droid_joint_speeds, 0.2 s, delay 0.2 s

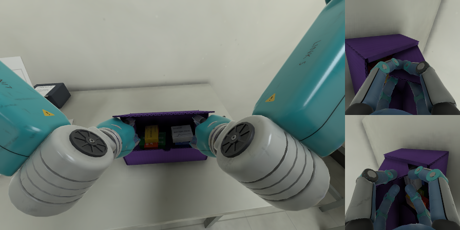R joints 81 19 -122 118 17 -89 16, 386 -99 118, 76 0 -66, -39 81 -44, 23, tips 0 -21 122, 21 0 121, 0 16 121, -16 0 121. L joints 73 23 -117 114 10 -90 10, 403 106 109, 78 0 -62, 34 83 43, 1, tips 0 6 123, 6 0 123, 0 -9 122, -9 0 122. Torso joints 580. Base. Head -3 42. Camera 159 -4 381, 74 -4 -67, -5 -100 0

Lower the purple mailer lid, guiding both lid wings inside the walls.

[0.12, 0.40, -0.11, 0.49, -0.04, 0.12, 0.00, 0.70, 0.000, -0.036, 0.004, 0.035, 0.000, 0.011, 0.000, 0.061, 0.011, -0.063, 0.000, 0.011, 0.00, -0.02, 0.01, -0.01, 0.02, 0.00, -0.01, 1.00, 0.000, 0.000, 0.000, 0.000, 0.000, 0.000, 0.005, 0.000, 0.000, 0.000, 0.000, 0.000, 0.000, 0.000, 0.000, 0.00, 0.00, 0.00]
